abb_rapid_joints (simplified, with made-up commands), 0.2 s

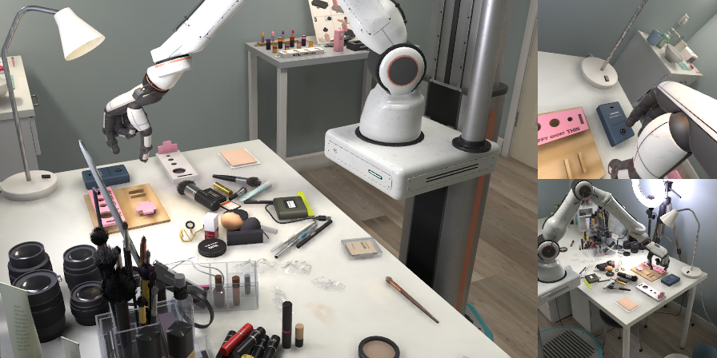R joints 26 30 106 -72 25 83, 630 -337 843, 2 -4 -100, 55 -83 5, 43, tips 21 22 177, 21 111 178, 9 62 105, -14 57 93, -31 55 85. Torso joints 488. Base. Camera 982 1023 1423, -44 -78 -44, -87 49 0
MoveAbsJ [25.6,29.9,105.8,-72.4,24.7,82.7], v10, fine, tool0;
g_MoveTo 43.3;
Set_thumb [21.4,21.9,176.6];
Set_index [21.0,111.1,178.1];
Set_middle [8.7,61.8,105.0];
Set_ring [-13.9,57.4,93.5];
Set_little [-30.7,55.1,84.7];
Set_torso [487.6];
Set_base [0.0,0.0,0.0];

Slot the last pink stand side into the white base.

MoveAbsJ [17.3,35.4,96.2,-68.9,47.3,72.6], v200, fine, tool0;
g_MoveTo 43.5;
Set_thumb [21.3,21.7,176.6];
Set_index [21.0,111.7,178.1];
Set_middle [8.7,62.2,104.6];
Set_ring [-14.0,57.6,93.8];
Set_little [-29.8,55.6,83.8];
Set_base [0.0,0.1,0.0];
